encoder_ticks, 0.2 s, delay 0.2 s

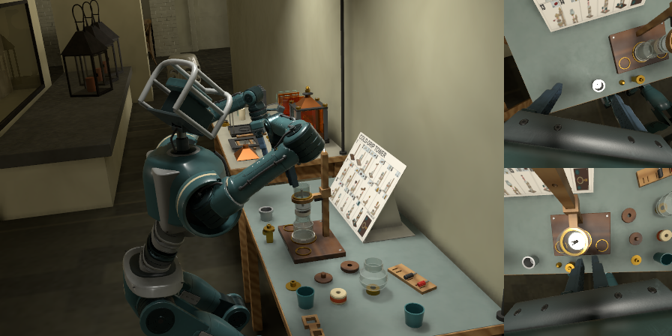R joints 127 23 -99 114 111 -83 86, 367 -37 250, 23 -2 -97, 4 -100 3, 15. L joints 106 69 -76 116 105 -99 13, 400 277 269, 20 -15 -97, -61 -79 0, 92. Torso joints 251. Base. Camera -213 -1512 897, 27 90 -35, 95 -31 -7
3495,2307,921,3349,3307,1108,3023,15,3252,2829,1186,3364,3246,918,2197,92,251,0,0,2048

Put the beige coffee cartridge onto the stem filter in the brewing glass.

3496,2308,921,3350,3307,1108,3023,15,3252,2828,1187,3365,3246,918,2198,92,251,-10,44,1958
